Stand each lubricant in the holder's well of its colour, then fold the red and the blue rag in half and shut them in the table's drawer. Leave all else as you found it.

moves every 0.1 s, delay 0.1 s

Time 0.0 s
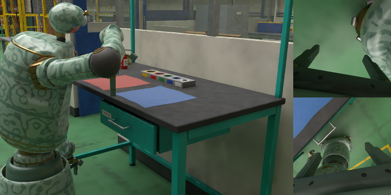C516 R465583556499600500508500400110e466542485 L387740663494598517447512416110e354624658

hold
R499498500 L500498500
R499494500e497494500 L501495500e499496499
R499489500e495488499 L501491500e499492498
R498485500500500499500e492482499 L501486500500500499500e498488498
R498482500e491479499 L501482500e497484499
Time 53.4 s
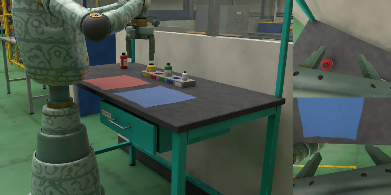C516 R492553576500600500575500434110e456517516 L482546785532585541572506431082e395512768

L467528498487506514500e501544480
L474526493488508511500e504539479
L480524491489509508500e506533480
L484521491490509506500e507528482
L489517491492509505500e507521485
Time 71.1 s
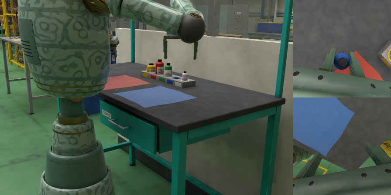C516 R534553577500600500598500481110e533518507 L454571727517588544593500463033e388558671

L547493471
L547492471500501499500
L547492472500501499500
L546492472500502499500
L546493471e539494489
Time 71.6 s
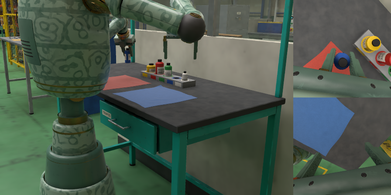C516 R534553577500600500598500482110e533517507 L476568713518588543592500462033e411559666

L546493471500502500500e538491490
L547493471e538489490
L547493472e537487489
L546492472500501499500e535485490
L546492471500502499500e534483491
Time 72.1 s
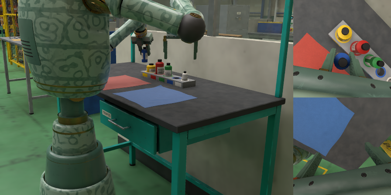C516 R534553577500600500598500481110e533517507 L503564696519588543591500460033e431555659

L546493471e533480491
L546493472e533477491
L546492472500502499500e533474491
L546494472e532472491
L544498473e530470491
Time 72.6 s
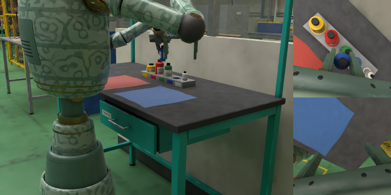C516 R534553577500600500598500481110e533517507 L527561680520588543590500457033e449543654

L540505475499501499500e526470491
L529518482e516480494
L516530490e506493497
L506537496e499503500
L501536499
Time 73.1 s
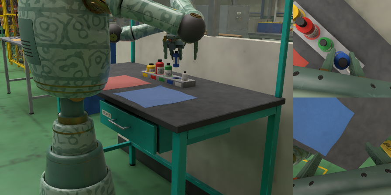C516 R534553577500600500598500482110e533517507 L542569671520588543590500457033e459531649

L499530500
L499521501500501500500
L499511500
hold
hold
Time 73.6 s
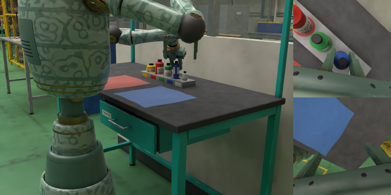C516 R534553577500600500598500482110e533517507 L542580671521588542590500456033e458533649

hold
hold
hold
L499499500
hold
L499499500
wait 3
L500500499
L501501498
L502501497
L501502498
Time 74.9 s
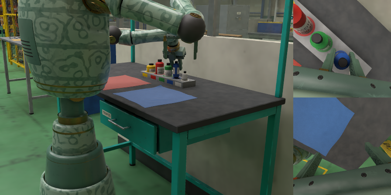C516 R534553577500600500598500482110e533517507 L542581670521588542590500456033e458533649

L500504499
L500505499
L500505499
hold
L499501500
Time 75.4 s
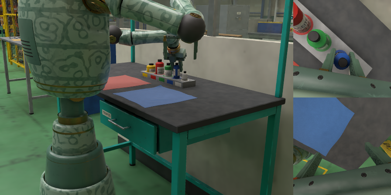C516 R534553577500600500598500482110e533517507 L543583670521588542590500456033e459533648

hold
hold
hold
R500498506500497500496 L500505500
R501497513500494500487 L500510500
R503500525500489500500 L500513500
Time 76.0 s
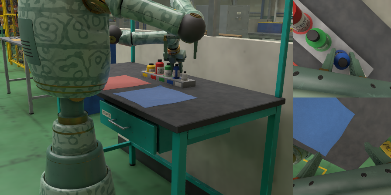C516 R534553579500600500599500484097e533518508 L543585670521588542590500456033e459533648

R505505535500485500489 L499512500
R505507540500482500500 L499507500
R505509541500481500490e500509541 L500502500500500500518
R506509541500482499500
R506509541501482499490 L500499500
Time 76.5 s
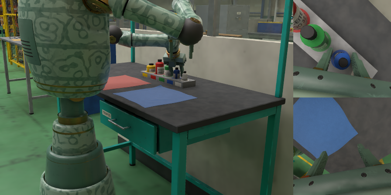C516 R537556597500600499599501513076e535521526 L543589670521588542590500456051e459533647

R506510541501481500500 L499492500
R506511541501481500490e490508540 L499483499
R506510541501482499500 L498473499500504501500
R505509539501483499496 L496467500499508503500
R503508531500486499500 L493471501500513504500
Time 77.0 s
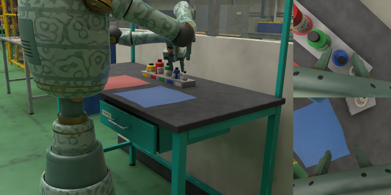C516 R541561619499600500589501545052e531526547 L542581670522588541588501452051e458533648

R502505520500491499500 L492479501500517505500e491506513
R502502510501495499500 L491487499500519506500
L491490499499519506500
L491493499499518506500
L491494500500518505500
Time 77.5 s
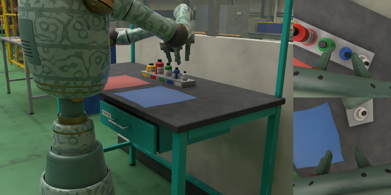C516 R542563626500600500583500555052e527527558 L538572670525591533569507428051e454537654

L491495500500519505500
L490496500499519506500
L490496499499518506500
L491497499500518505500
L491497500500518505500
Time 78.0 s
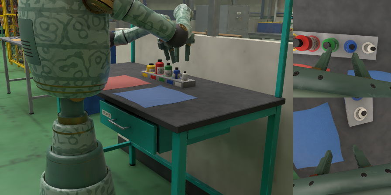C516 R542563626500600500583500555052e527527558 L534570670526593525543512410051e450539659

L490497500499518506500e495498511
L490496500499519506500
L491496500500519506500
L490497499500518505500
L490497500500518505500
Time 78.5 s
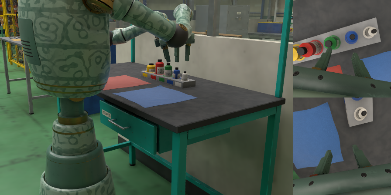C516 R542563626500600500583500555052e527527558 L529568670523596515505514401051e448539663

L490497500499518506500
L490496500499518506500
L490497500499519506500
L490497500500519505500
L489497499500519505500
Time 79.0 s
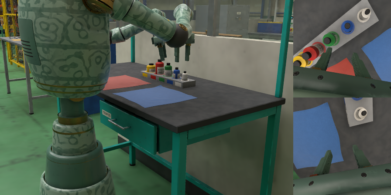C516 R542563626500600500583500555052e527527558 L524567670517598507470512405051e446538667

L489496499500518506500
L489496500499518506500
L490497501499518506500
L490497501500518505500e498492512
L490496500500519505500e496486518
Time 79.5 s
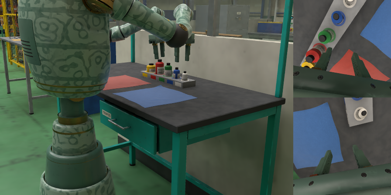C516 R542563626500600500583500555052e527527558 L518565670509600502440507421051e446536670

L489496501499519506500e496484519
L489497501499517506500e497486515
L491498500499514504500e498489512
L494497500500511503500e498492508
L496498500500506502500e500495504
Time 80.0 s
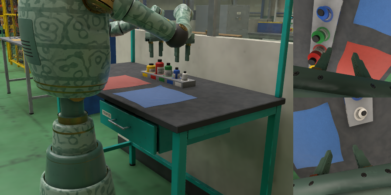C516 R542563626500600500583500555052e527527558 L513564671501600500418501442051e444530678

hold
hold
hold
B498499500
B491495500
B480489500
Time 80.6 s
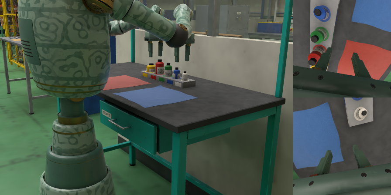C516 R542564626500600500583500555052e527527557 L513564670500600500416500445051e444528678

B470483499
B462478499
B457475499
B453474499
B453474499
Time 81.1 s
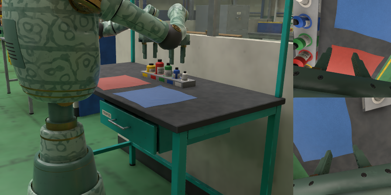C516 R533563607500600500584500555052e519527541 L504563651500600500416500445051e436528662

B455475499
B459477499
R500500500 B466481499
B475486500
B485491500
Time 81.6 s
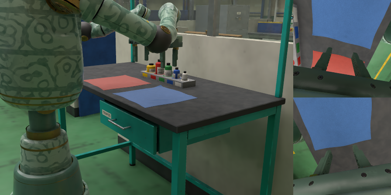C516 R522563584500600501584499555052e507527517 L493563629500600500416500445051e425528639

hold
hold
hold
hold
hold
